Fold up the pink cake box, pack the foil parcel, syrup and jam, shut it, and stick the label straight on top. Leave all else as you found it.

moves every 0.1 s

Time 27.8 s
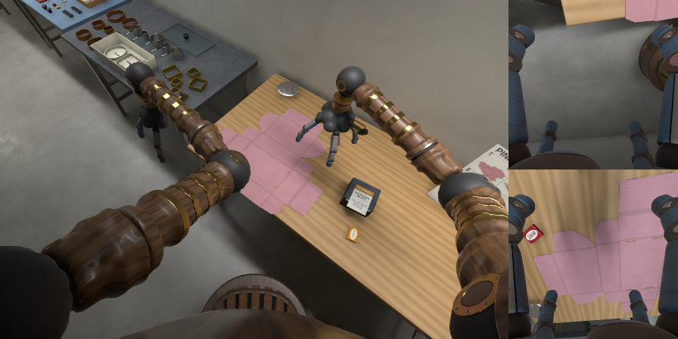C560 R573691400500600500400500504195t500390679i609500679m500609679r391500679e625627309 L416691403500600500600500496195t500610679i610500679m500390679r390500679e486629326

R499499499 L499499499
B500502498
B500509492
B501519485
B502528477
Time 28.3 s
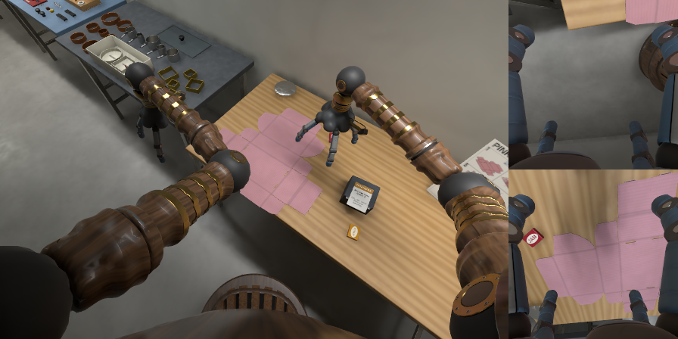C560 R572691400500600500400500504195t500390679i609500679m500609679r391500679e624627310 L415691403499600500600501496195t500610679i610500679m500390679r390500679e485629325

B502536470
L497501499 B503543464
B504550459
B504556453
B505561449
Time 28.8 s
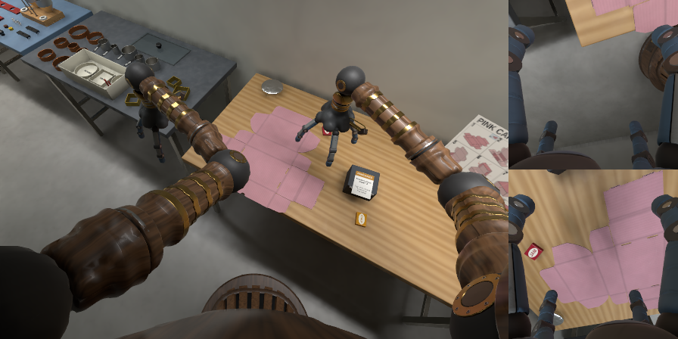C560 R572691400500600500400500504195t500390679i609500679m500609679r391500679e624627309 L416691403500600500600500496195t500610679i610500679m500390679r390500679e485629326

B506564446
B506566444
B506568443
B506568443
B506567444
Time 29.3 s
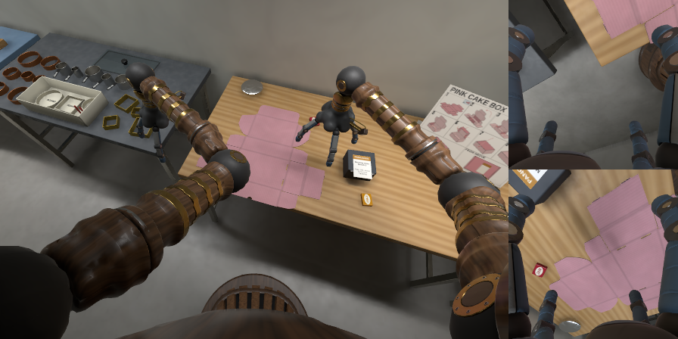C560 R573691400500600500400500504195t500390679i609500679m500609679r391500679e627627312 L416691404500600500600500496195t500610679i610500679m500390679r390500679e487629325

B506564446
B505560449
B504556452
B504550457
B503543463
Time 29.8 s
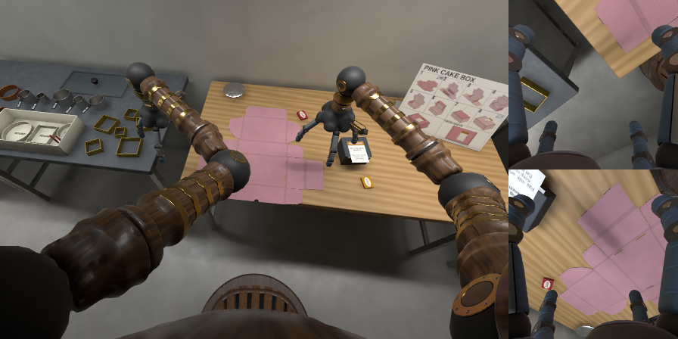C560 R573691400500600500400500504195t500390679i609500679m500609679r391500679e627627311 L417691404500600500600500496195t500610679i610500679m500390679r390500679e488629325

B502536470
B502528477
B501519484
B500510492
hold
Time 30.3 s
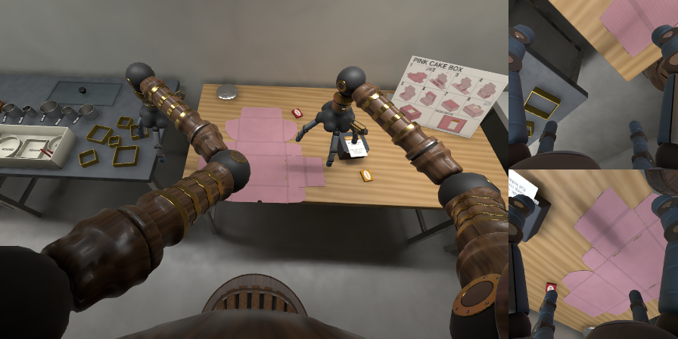C560 R573691400500600500400500504195t500390679i609500679m500609679r391500679e626627309 L417691403500600500600500496195t500610679i610500679m500390679r390500679e487629325

hold
hold
hold
hold
hold
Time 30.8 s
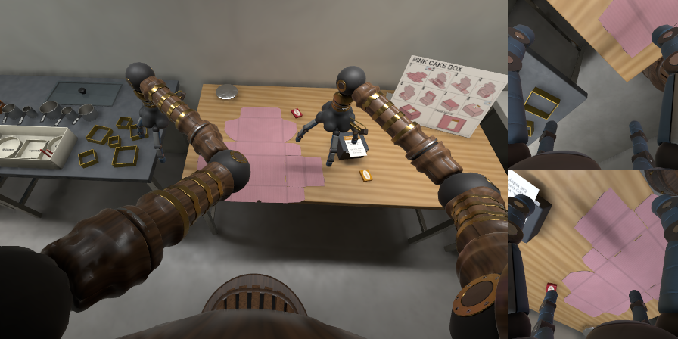C560 R573691400500600500400500504195t500390679i609500679m500609679r391500679e625627309 L416691403500600500600500496195t500610679i610500679m500390679r390500679e486629325

hold
hold
L500499500501501500500
L500499501501503499500
L500499501502504499500
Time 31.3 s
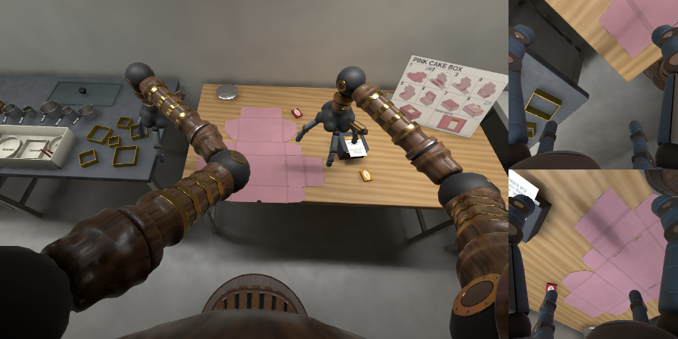C560 R573691400500600500400500504195t500390679i609500679m500609679r391500679e625627309 L416691404500600501600500494195t500610679i610500679m500390679r390500679e486629326

L500500501502504499500
L500500502502505499500
L500499503503506498500e494504499
L501499503504507498500
L501499504504508498500
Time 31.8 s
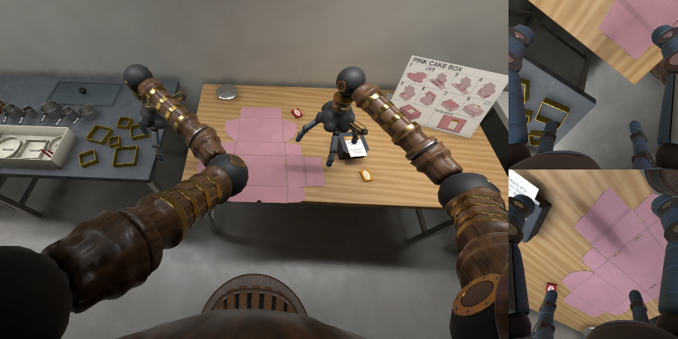C560 R573691400500600500400500504195t500390679i609500679m500609679r391500679e625627309 L418691406503600506598498481195t500610679i610500679m500390679r390500679e485631324

L502498505505509498500
L502497505506510498500e494506498
L502497506506511499500e493508497
L502498506506512499500e493507497
L504497507507513498500e494506498
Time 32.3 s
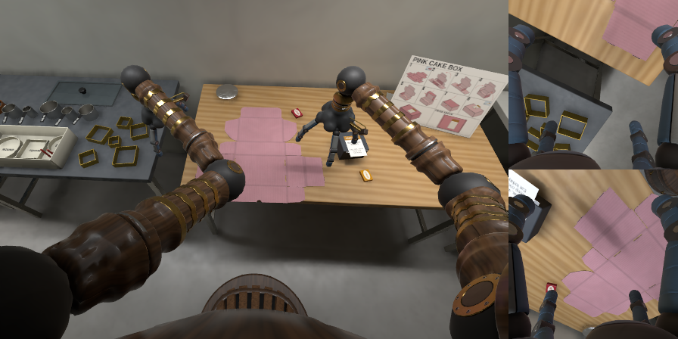C560 R573691400500600500400500504195t500390679i609500679m500609679r391500679e625627309 L419690410507599514593498463195t500610679i610500679m500390679r390500679e482634322

L504496507508514498500e494506497
L505495507508515499500e493507496
L506494507509516499500e493507496
L507494507510517499500e493508496
L508493508510519499500e492508496
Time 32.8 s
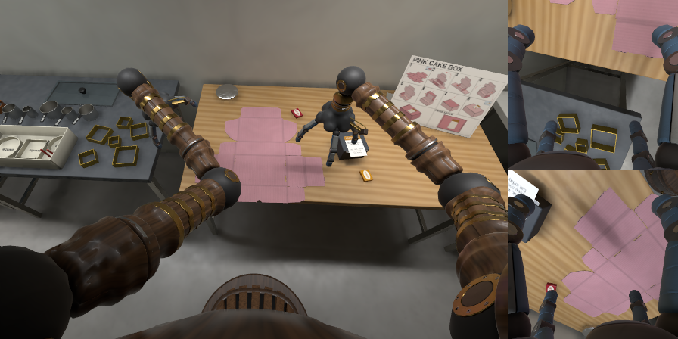C560 R573691400500600500400500504195t500390679i609500679m500609679r391500679e625627309 L424687416516595528575506435195t500610679i610500679m500390679r390500679e480639319

L510491509511520500500e491508496
L511490509512520500500e492508494
L513490508512521501500e492508494
L517488508513523501500e492508494
L521487509514524501500e491508494
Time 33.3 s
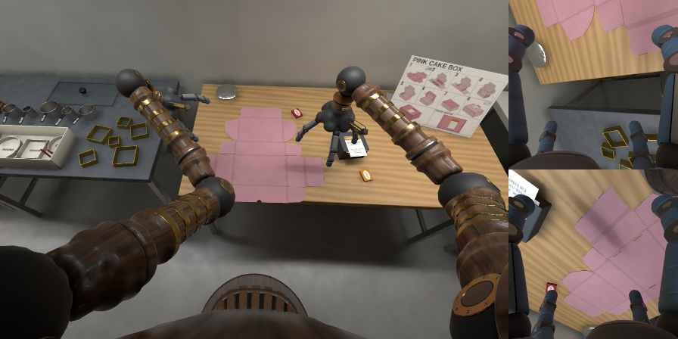C560 R573691400500600500400500504195t500390679i609500679m500609679r391500679e625627309 L433681422528588539542525413195t500610679i610500679m500390679r390500679e476644315

L525487510515525502500e491508494
L530487510515527502500e491508495
L537487509516529502500e490507495
L543487509516530503500e489507495
L545489508516530504500e488507495
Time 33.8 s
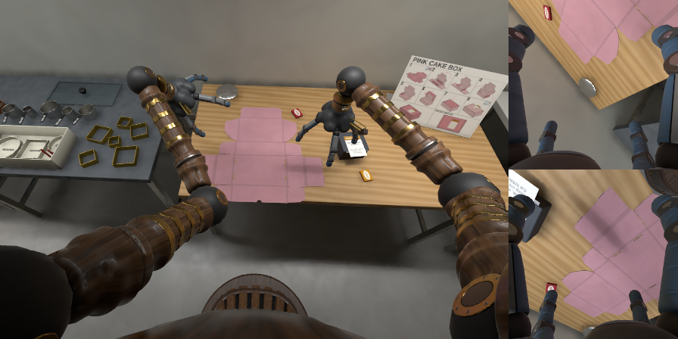C560 R573691400500600500400500504195t500390679i609500679m500609679r391500679e625627309 L453674428545578543491552415195t500610679i610500679m500390679r390500679e471649311

L541492506516527504500e486508496
L534495505515523504500e485508494
L525497504515518504500e482509493
L516499504515514505500e480510490
L510501503515511505500e479512488
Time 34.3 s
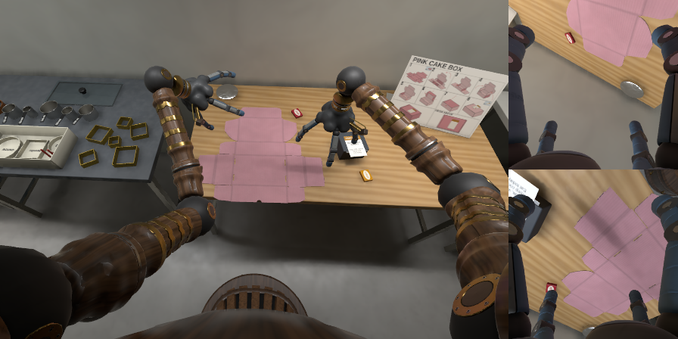C560 R573691400500600500400500504195t500390679i609500679m500609679r391500679e625627309 L469672431554572545456569443195t500610679i610500679m500390679r390500679e462655306

L505501503514508504500e478512487
L503500502513505502500e477512486
L503498501511502498500e478510486
L504498499507500495500e480508488
L503497499503498491500e481505493
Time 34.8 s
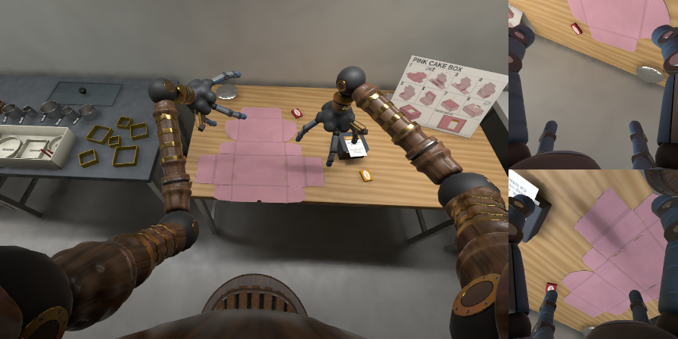C560 R573691400500600500400500504195t500390679i609500679m500609679r391500679e625627309 L473671433557562554453579459195t500610679i610500679m500390679r390500679e450661298

L502494499499497488500e483502498
L500492500495496486500e483500502
L499491500492495484500e483498504
L496490500491494483500e484497505
L494489500489494482500e483497507
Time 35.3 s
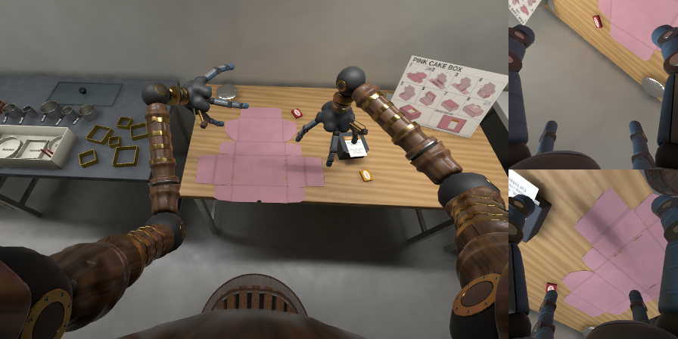C560 R573691400500600500400500504195t500390679i609500679m500609679r391500679e625627309 L473667433568551553481582445195t500610679i610500679m500390679r390500679e441662297

L492490499488495482500e482496508
L490490499487495483500e482495508
L488489498487495483500e482495507
L487490497486496483500e481495506
L488491497486496484500e480495506
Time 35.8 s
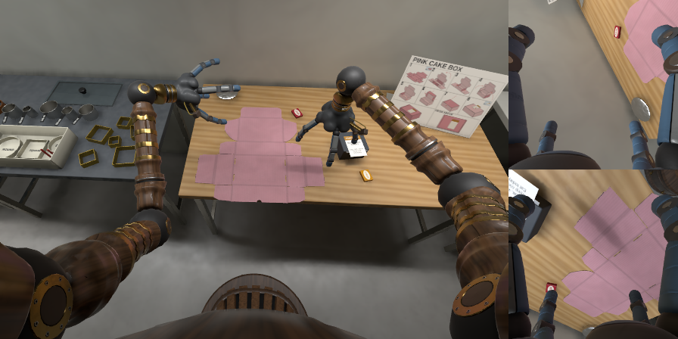C560 R573691400500600500400500504195t500390679i609500679m500609679r391500679e625627309 L468661432578540548513565425195t500610679i610500679m500390679r390500679e432660299

L489492497486497485500e480494506
L492494496486499488500e480493508
L499499497486501492500e479490511
L508505498489504499500e480487515
L517511498493508508500e484484520
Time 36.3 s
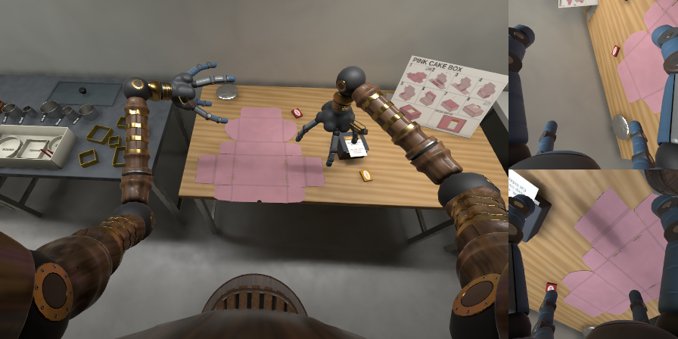C560 R573691400500600500400500504195t500390679i609500679m500609679r391500679e625627309 L468661431584540537519543412195t500610679i610500679m500390679r390500679e421656302

L523517498497512515500e487482524
L525520498501514519500e490480527
L524521498504515522500e493479527
L520521498505516523500e494478528
L514519497505517523500e495477528
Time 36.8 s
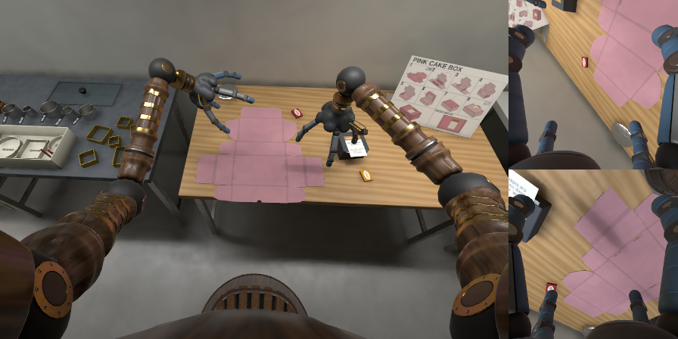C560 R573691400500600500400500504195t500390679i609500679m500609679r391500679e625627309 L480674430570569518476546414195t500610679i610500679m500390679r390500679e416647314

L508516497505516523500e495476527
L504513498505515522500e495476525
L499511499505514520500e495476524
L495509499504513519500e495476522
L490506499503512518500e495476520
